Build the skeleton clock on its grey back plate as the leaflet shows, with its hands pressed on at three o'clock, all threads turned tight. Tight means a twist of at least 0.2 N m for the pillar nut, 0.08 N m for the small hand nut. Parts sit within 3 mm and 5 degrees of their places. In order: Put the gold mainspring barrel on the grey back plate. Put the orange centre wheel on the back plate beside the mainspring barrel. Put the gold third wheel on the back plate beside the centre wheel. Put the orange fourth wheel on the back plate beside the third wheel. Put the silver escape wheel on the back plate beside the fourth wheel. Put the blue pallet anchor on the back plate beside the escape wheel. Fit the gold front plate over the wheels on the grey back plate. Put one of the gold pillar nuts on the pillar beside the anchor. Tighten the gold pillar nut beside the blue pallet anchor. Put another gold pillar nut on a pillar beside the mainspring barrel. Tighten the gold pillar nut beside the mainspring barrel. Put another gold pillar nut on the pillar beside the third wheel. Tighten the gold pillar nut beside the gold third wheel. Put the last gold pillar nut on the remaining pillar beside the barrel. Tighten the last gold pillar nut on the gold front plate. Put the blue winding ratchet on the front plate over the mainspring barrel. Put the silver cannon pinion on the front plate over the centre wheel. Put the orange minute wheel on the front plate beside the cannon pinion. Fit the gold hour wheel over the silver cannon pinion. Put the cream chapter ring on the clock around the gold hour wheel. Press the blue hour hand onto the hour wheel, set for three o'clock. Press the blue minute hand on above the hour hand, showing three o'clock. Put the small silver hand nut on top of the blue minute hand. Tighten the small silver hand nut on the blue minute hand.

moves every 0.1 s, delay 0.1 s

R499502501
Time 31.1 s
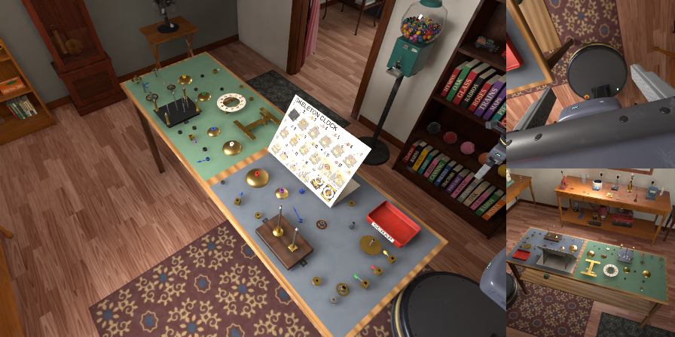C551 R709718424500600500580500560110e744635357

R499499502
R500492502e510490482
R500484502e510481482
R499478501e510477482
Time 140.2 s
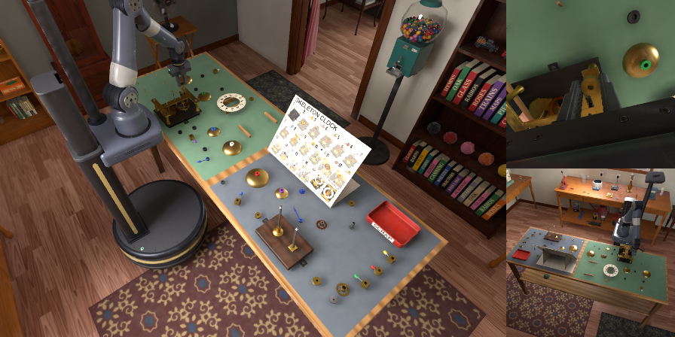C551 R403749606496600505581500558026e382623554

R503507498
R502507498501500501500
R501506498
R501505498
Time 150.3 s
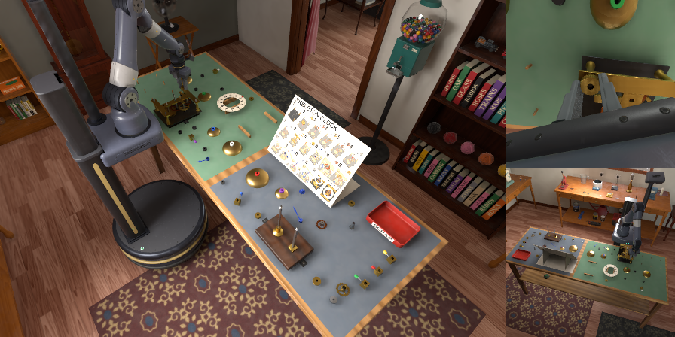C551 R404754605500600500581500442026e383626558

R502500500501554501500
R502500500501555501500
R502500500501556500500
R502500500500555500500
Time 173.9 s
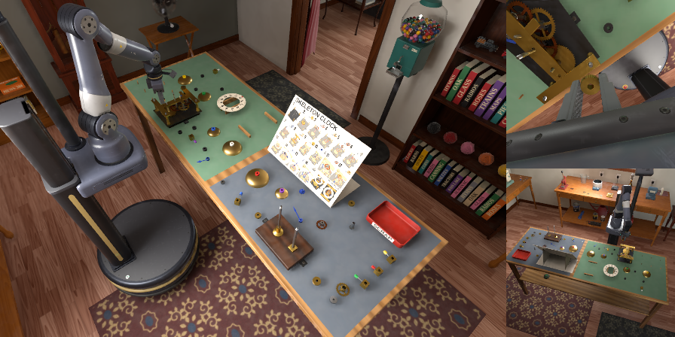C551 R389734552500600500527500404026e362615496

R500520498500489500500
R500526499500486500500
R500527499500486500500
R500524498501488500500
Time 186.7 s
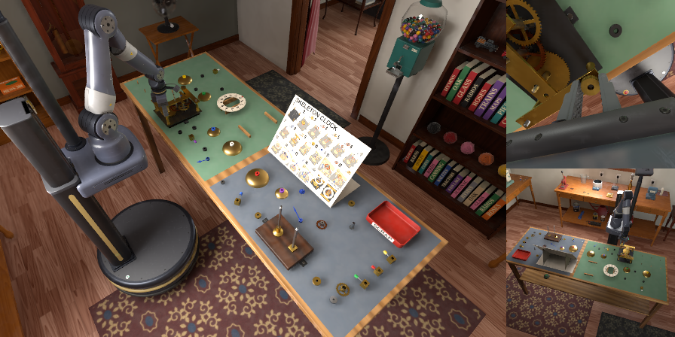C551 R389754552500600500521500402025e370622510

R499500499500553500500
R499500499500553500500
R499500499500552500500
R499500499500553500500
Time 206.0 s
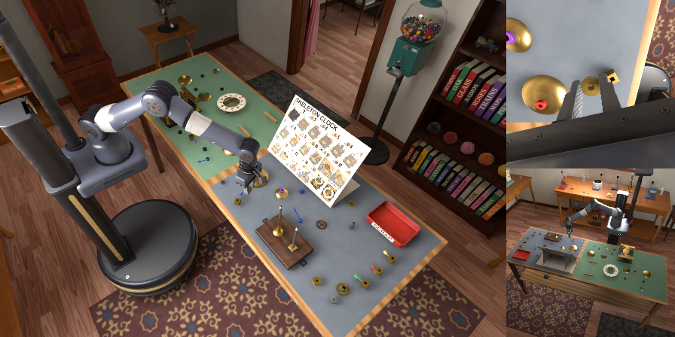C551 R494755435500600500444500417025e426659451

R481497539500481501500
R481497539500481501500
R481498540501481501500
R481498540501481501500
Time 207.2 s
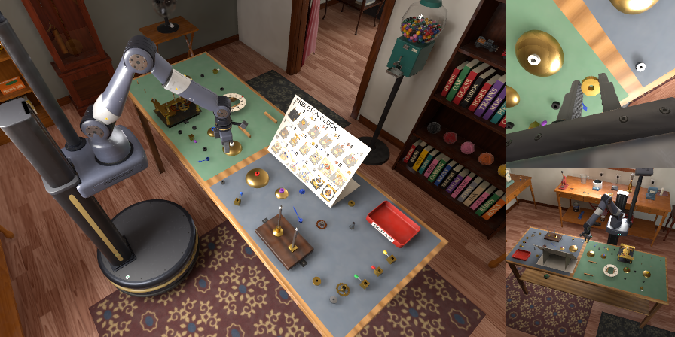C551 R468750488500600499527499404025e410635478

R480497539501481501500
R480497539501481501500
R481497539500481500500
R481497540500480500500
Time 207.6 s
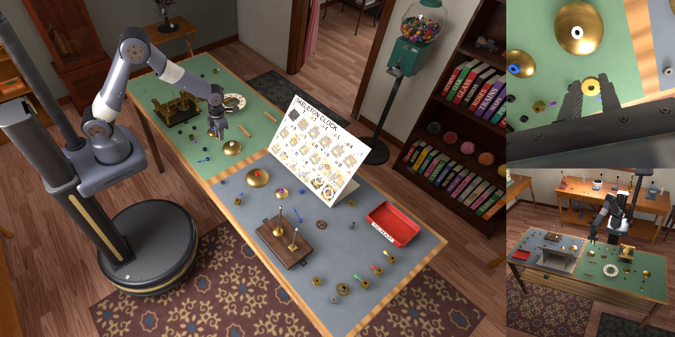C551 R460749505500600500553500415025e405632487

R481497539501481500500
R481497539501481501500
R481497539500481501500
R480497540500481500500
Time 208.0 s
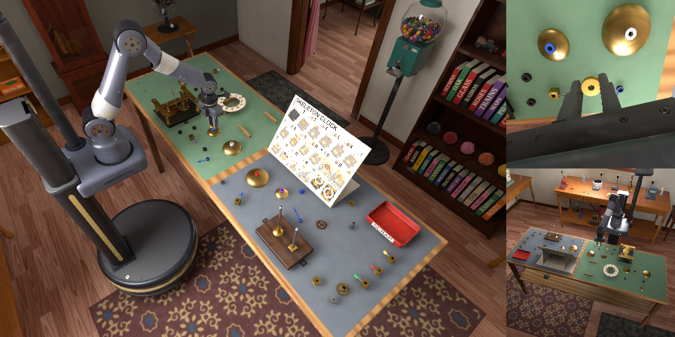C551 R451747523500600500575500434025e399630495

R480497540501481500500
R481497539501481500500
R482497539501481500500
R480496539500481501500
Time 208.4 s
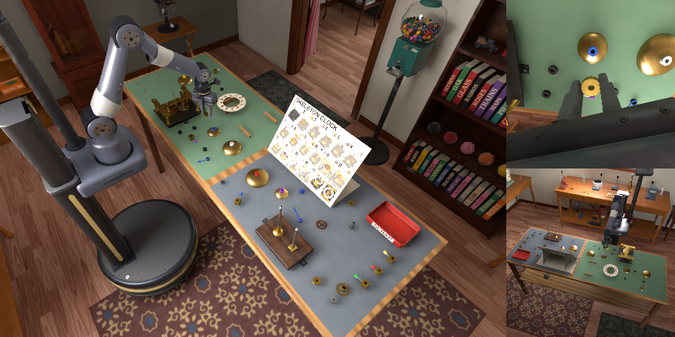C551 R443746541500600500591500458025e394629502

R480497539500481501500
R481497539501481500500
R480497539501481500500
R481497539501481500500
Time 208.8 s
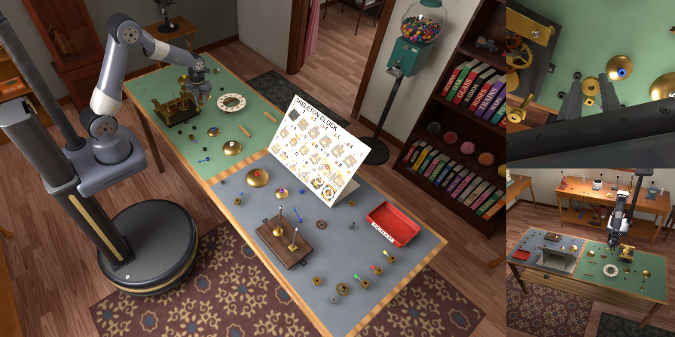C551 R434744559500600500599500486025e390630510

R481501539500481500500
R481506537500482501500
R486513527501487501500
R492517516501492500500
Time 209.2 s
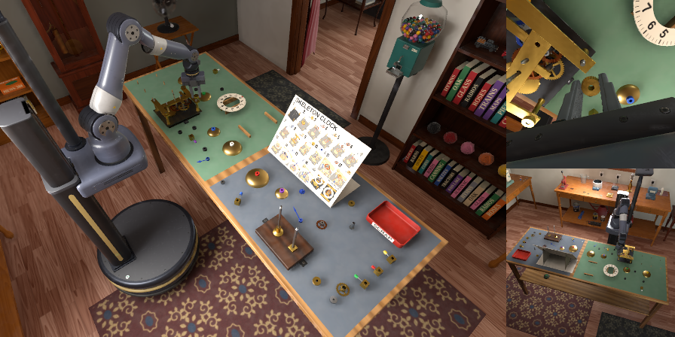C551 R426745576500600499599500513025e387633519

R497513506501496500500
hold
R501500498500500500500
hold
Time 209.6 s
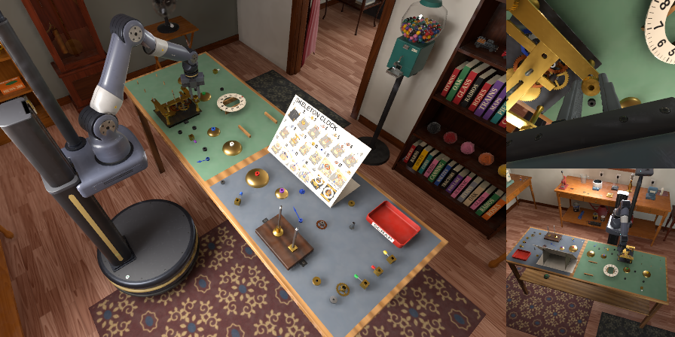C551 R424749579500600500598500518025e387636523

R500501498
R500503498
R500504499
R500505499500501499500
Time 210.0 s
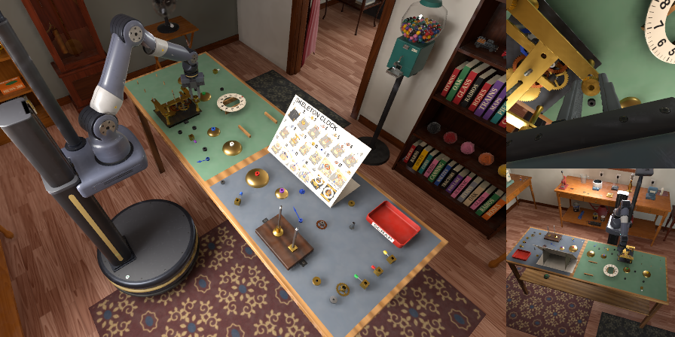C551 R424750579500600500598500518025e388636523

R500506499
R500507498501500500500
R500507498
hold
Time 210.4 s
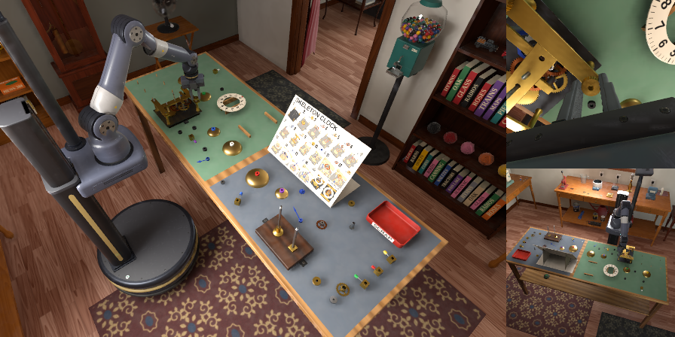C551 R424751579500600501598499518025e388637524

hold
R500503498
R500498498
R500494498
R500492499
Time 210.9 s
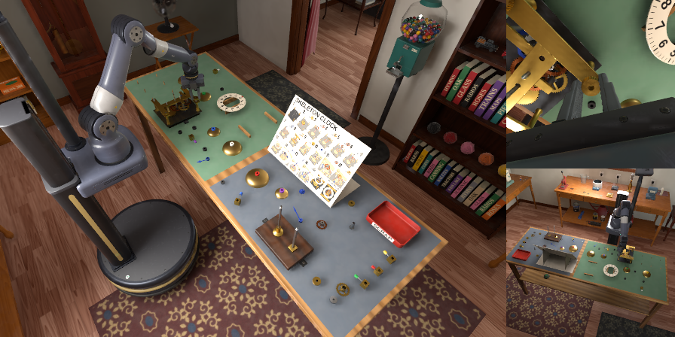C551 R424751579500600500598500518025e388636524

R500494499
hold
hold
hold
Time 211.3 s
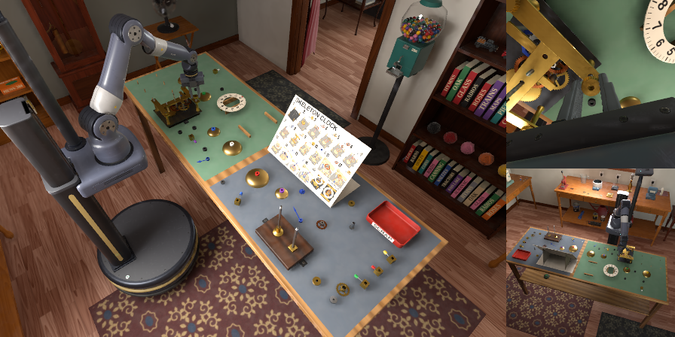C551 R424749579500600500598500518025e387635523

hold
hold
R500500498
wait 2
R500500498
hold
R500501498
R500504499
R500507499
R500508499
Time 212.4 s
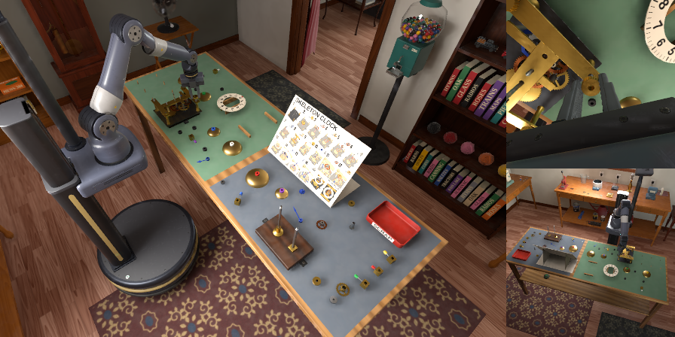C551 R424750579500600500598500518025e387635523

R500508499
R500507498
R500506498
R500504498
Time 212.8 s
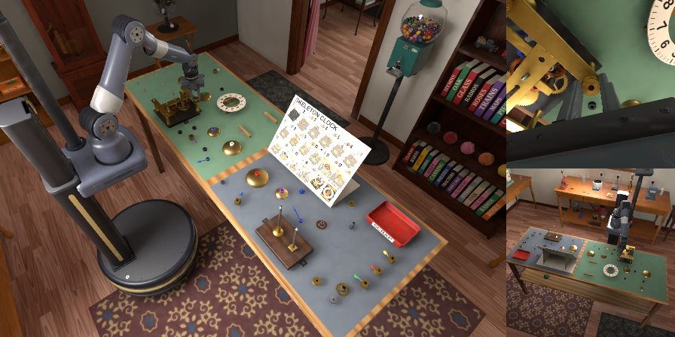C551 R424753579500600500598500518026e388637524

R500502498
R500502498499500500500
hold
hold
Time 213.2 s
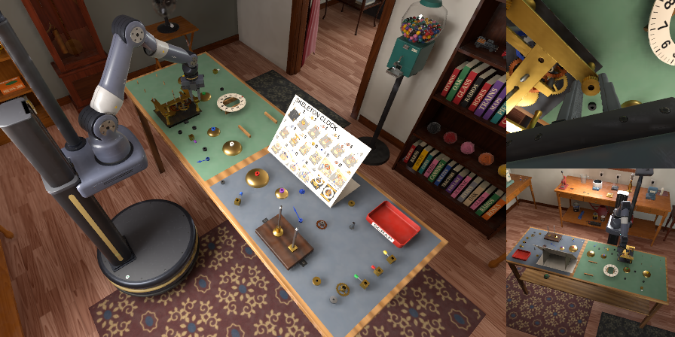C551 R424753579500600500598500518025e388637525

R500502498500500500510
R500502498500500500509
hold
hold
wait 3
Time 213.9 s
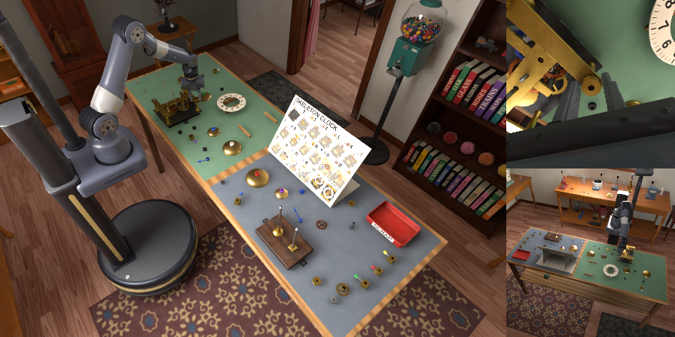C551 R424753579500600500598500518034e388637525

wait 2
R500500497
R501501496500497500500
R501501497500481500500
R500501498500463501500
R500500498500454501500
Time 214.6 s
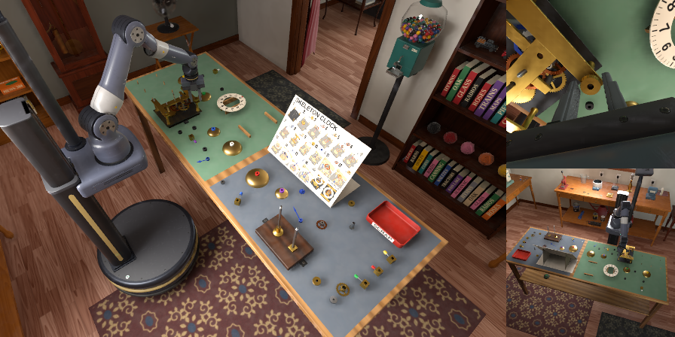C551 R424753578501600500596500529034e388637524

R500501498500453500500
R500501499500452500500
R500500499500452500500
R500500498500452500500
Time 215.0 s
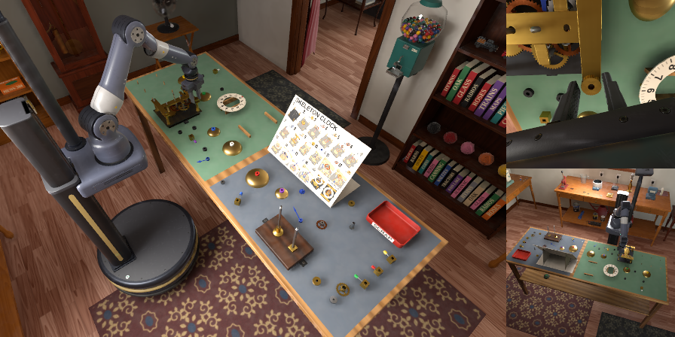C551 R424754578500600500555500583034e388637525

R500500498500453500500
R500501499500452500500
R501501499500452500500
R500501498500453501500
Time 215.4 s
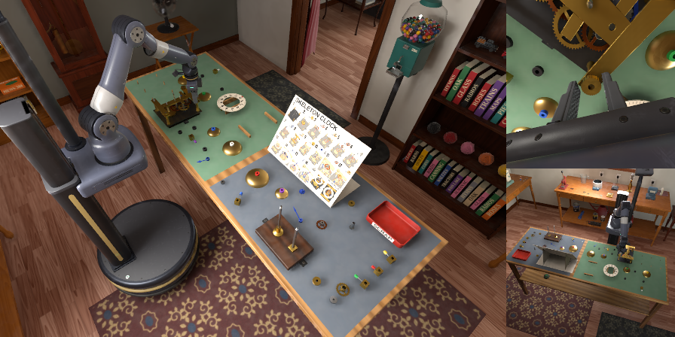C551 R424753578501600500487500599034e388637525

R500500498500460501481
R500500498500495500500
R501500499500533499500
R501500498500551500500
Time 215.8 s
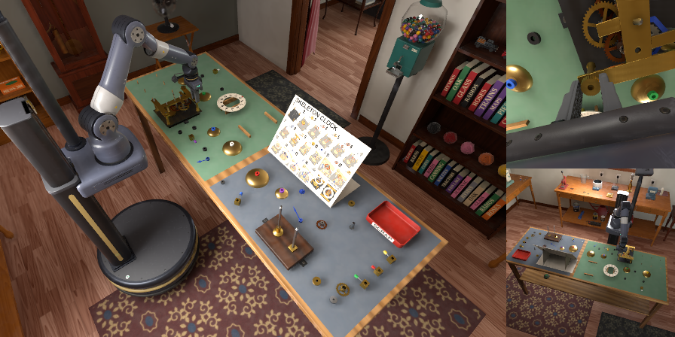C551 R424753578500600500446500584026e388637525

R501500498500555500500
R501500498500555499500
R501500498500555499500
R501500498500555499500
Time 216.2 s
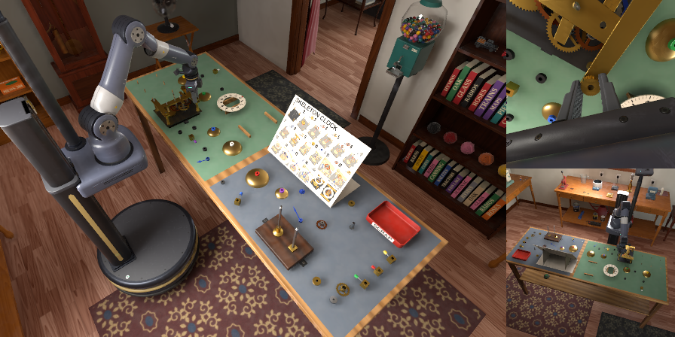C551 R424754578500600500520500598026e388637525

R501500498500555500500
R501500498500555500500
R500500497500554499500
R500500497500555499500
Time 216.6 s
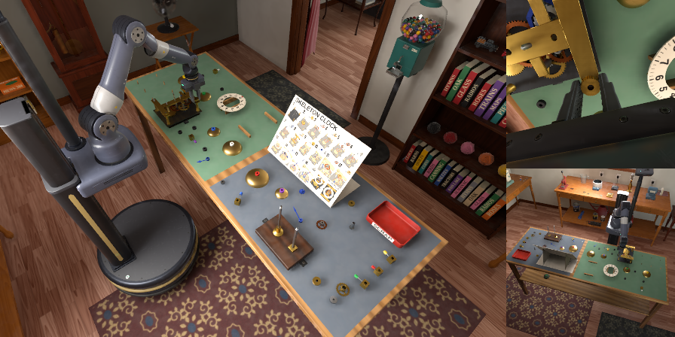C551 R424754578500600500585501553026e389638525

R500500497500555499500
R500500497500555500500
R500500497500555500500
R500500497500555500500
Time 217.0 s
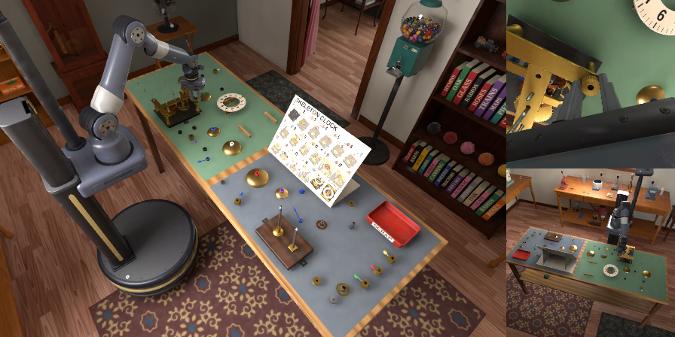C551 R424754578500600500596500474026e389637525

R500500497500555500500
R500500497500555500500
R500500497500555499500
R500500498500555499500
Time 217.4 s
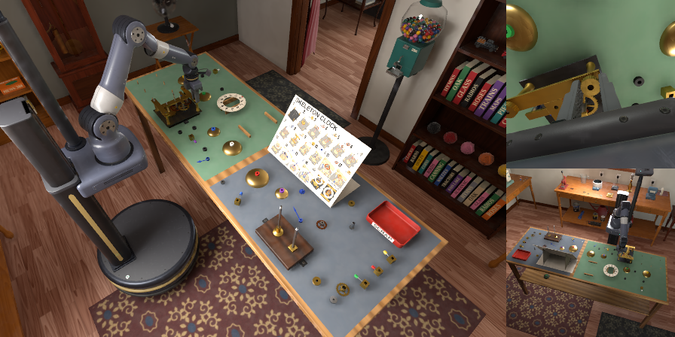C551 R424754578500600500547500412026e389637524

R500500498500555500500
R500500498500554500500
R500500498500554500500
R500500498501554500500
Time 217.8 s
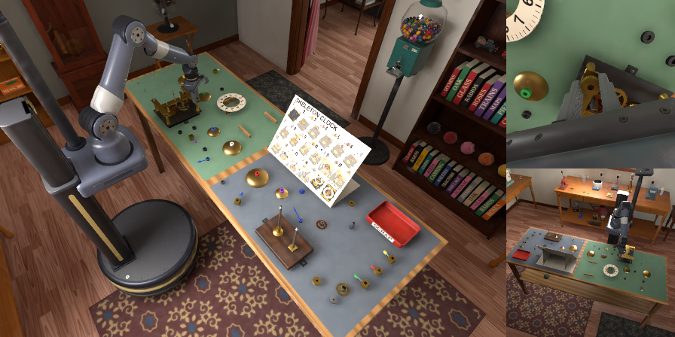C551 R424754578501600500468500405026e388637525

R500500498501555500500
R500500498500555500500
R500499498500547499510
R500499498500509499509
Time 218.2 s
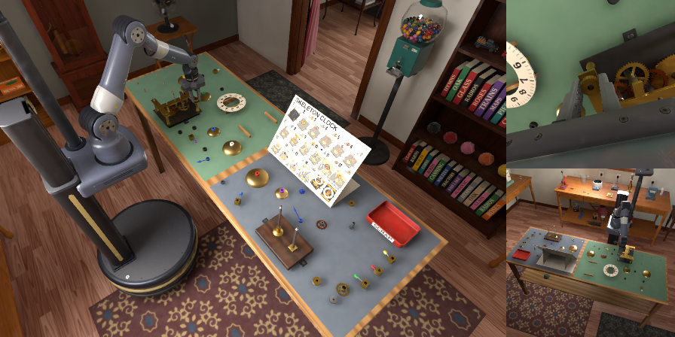C551 R424754578500600500409500459026e389637525

R500500499500469500500
R500501499500450501500
R500501498500446501500
R500500498500445500500
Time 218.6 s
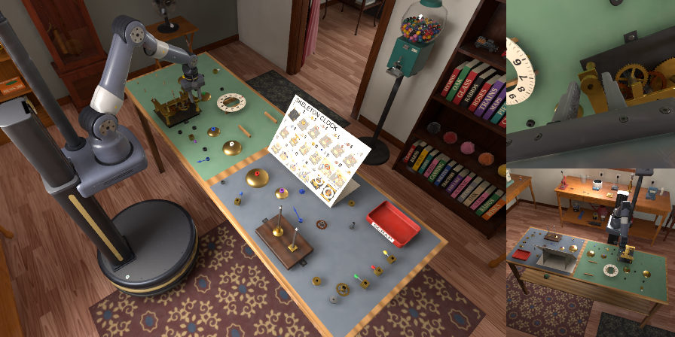C551 R424753578500600500422500438035e388637524

R500501499500445500500
R500501499500446500500
R500501498500446500500
R500500498500446500500
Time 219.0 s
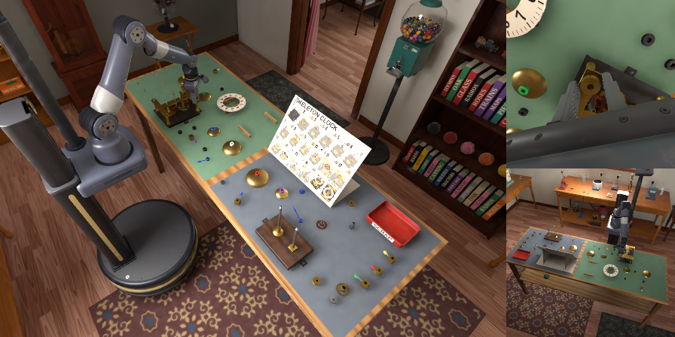C551 R424754578501600500492500400035e388637524

R500500498499445501500
R500500498499444501500
R500501498500445500500
R500501499500446500500
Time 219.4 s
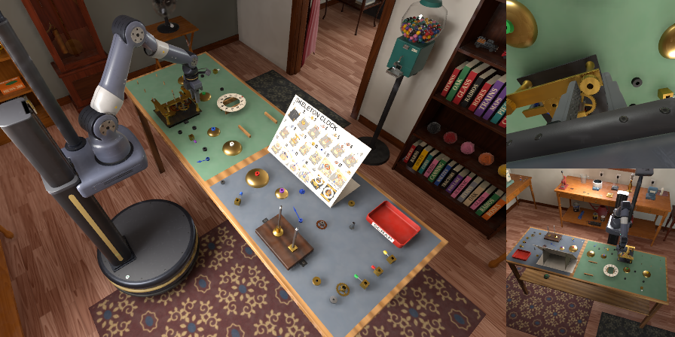C551 R424753578500600500567500426035e388637524

R500500499500445500500
R500500499500445501500
R500500498500445501500
R501501498500445500500
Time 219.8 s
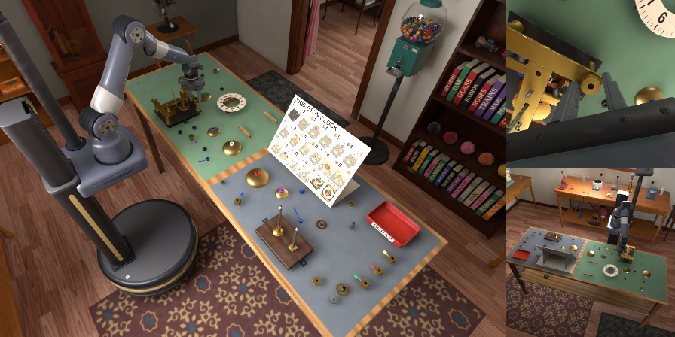C551 R424753578500600500600500497035e388637524

R501501498500445500500
R500500498500446500500
R500500499500445500500
R500500499500445500500
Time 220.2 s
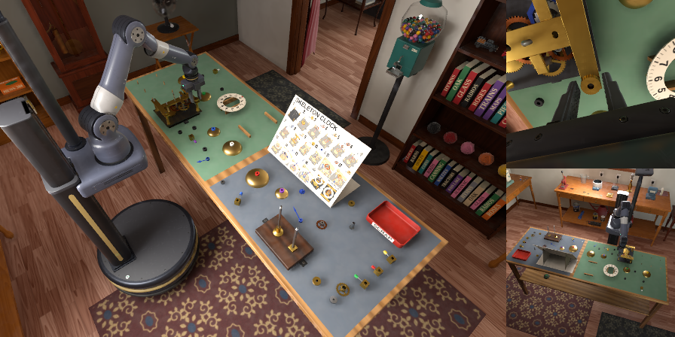C551 R424753578500600500571500571035e388637524

R500501498500445500500
R500501498500445500500
R500500499500446500500
R500500499500446501500
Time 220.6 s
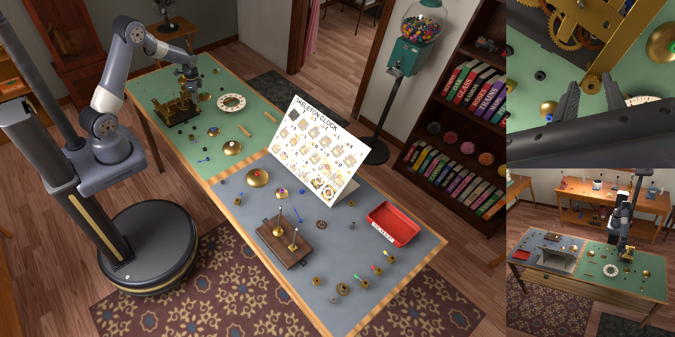C551 R424753578501600500496500600035e388637524

R500501498500449501500
R501501498500468500500
hold
hold
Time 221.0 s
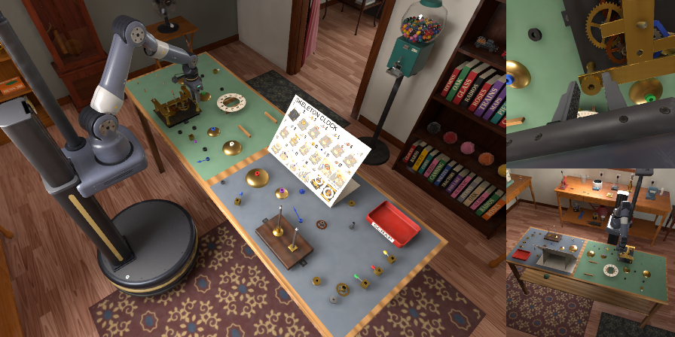C551 R424754578500600500434500576035e388637524

R500500498500500500500
R500501498500504500481
R500501499500523500500
R500501499500543500500
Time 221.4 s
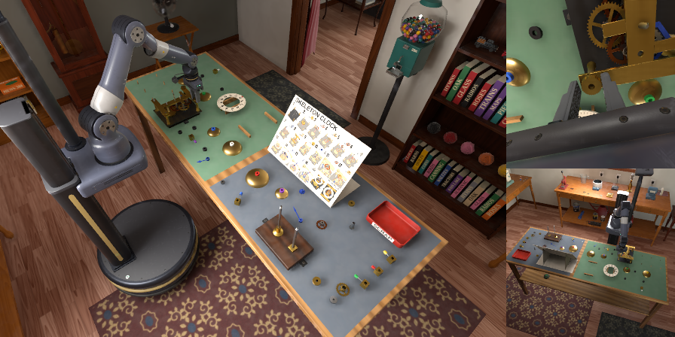C551 R424754578500600500439501579028e388637524

R501500498500552500500
R501500498500555499500
R501500498500556499500
R501500498501555500500
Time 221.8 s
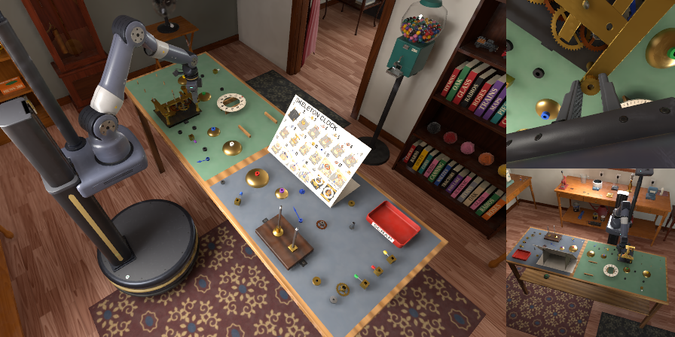C551 R424754578500600499510501599026e388637525

R501500498500555500500
R501500498500555499500
R500500498500554499500
R500500497500555499500
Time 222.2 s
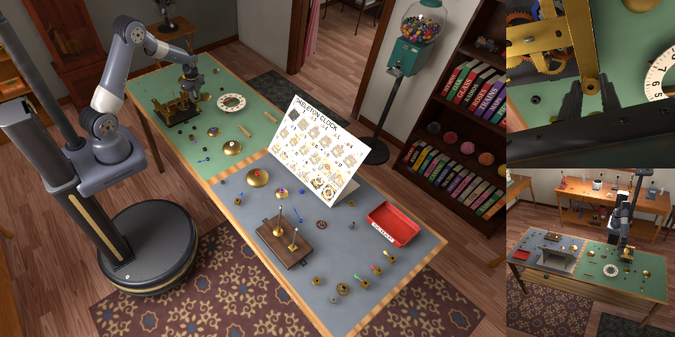C551 R424754578500600500579500561026e388638525

R500500497500556499500
R500500497500554500500
R500500497500555500500
R500500497500555499500
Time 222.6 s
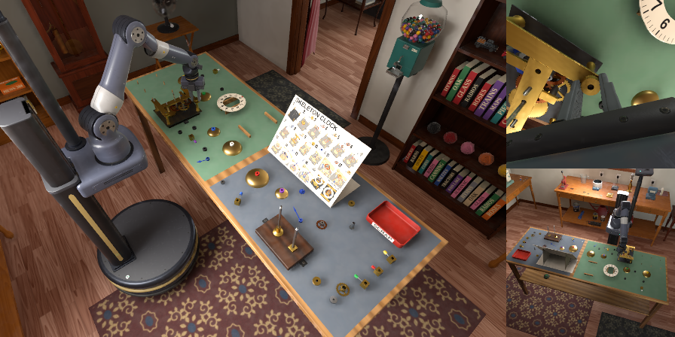C551 R424754578500600500599500484026e389637525

R500500497500555499500
R500500497500554500500
R500500497500554500500
R500500498500554500500
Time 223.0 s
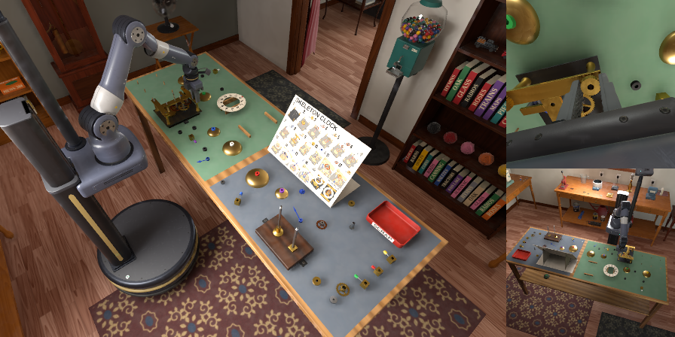C551 R424754578500600500555500417026e389637524

R500500498500555500500
R500500498500555500500
R500500498500555500500
R500500498500556499500
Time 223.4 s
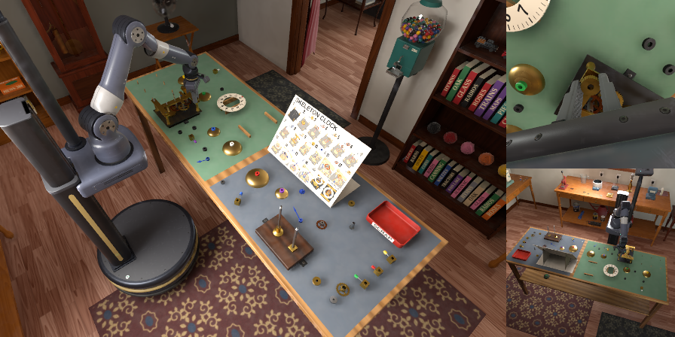C551 R424754578500600500479500402026e389637524

R500500498500555499500
R500499498500554500500
R500499498500555500500
R500499498501548500510
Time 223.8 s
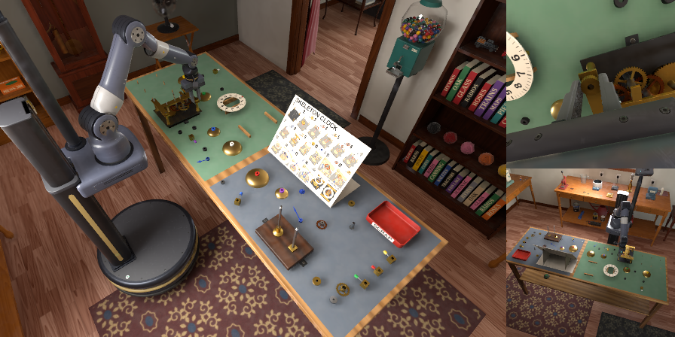C551 R424754578500600500414500449026e388637525

R500499498500510500508
R500500498500469500500
R500501499500449500500
R500501499500445500500
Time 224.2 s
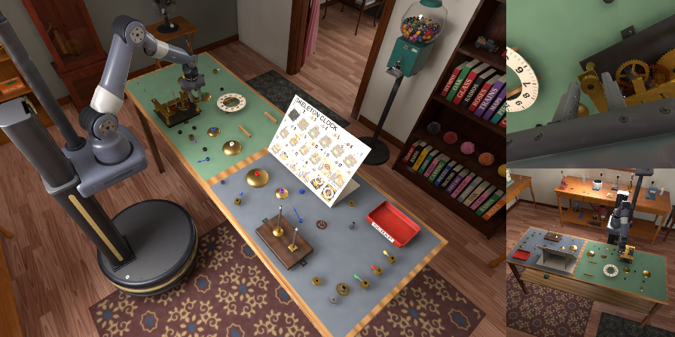C551 R424753578500600500416500447034e388637524

R500501499500445500500
R500501498500445500500
R500500498500445500500
R500500498500445501500
